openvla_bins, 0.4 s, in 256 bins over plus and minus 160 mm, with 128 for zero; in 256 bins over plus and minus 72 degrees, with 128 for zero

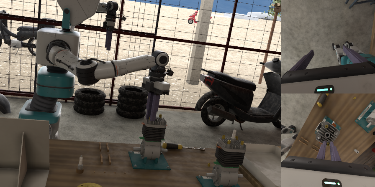R 44 103 1337, -14 96 24, 60 27 -75, 17. L -214 -302 2002, -14 96 24, 17 26 -95, 128. Base. Camera 638, 14 -96 -24

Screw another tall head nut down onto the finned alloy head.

128 128 128 133 92 119 35 128 128 128 128 128 128 255 128 128 128
